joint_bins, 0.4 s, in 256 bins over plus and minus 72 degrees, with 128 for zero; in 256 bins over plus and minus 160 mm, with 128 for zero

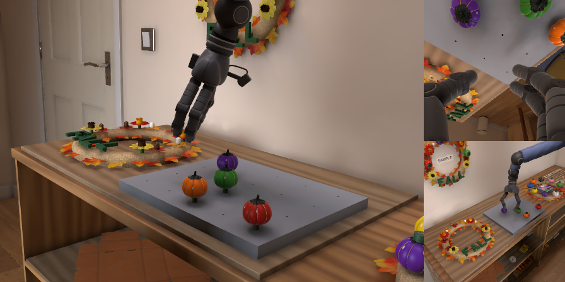R joints 105 56 -114 112 -63 17 -48, 681 -280 159, -8 32 -94, -97 -25 -1, 55, tips 0 -39 177, 15 38 178, -15 38 178. Torso joints 747. Camera -162 -802 372, 85 47 -24, 49 -87 3

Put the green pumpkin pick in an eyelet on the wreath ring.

129 139 122 124 125 130 103 91 128 128 128 128 128 128 128 128 128 129
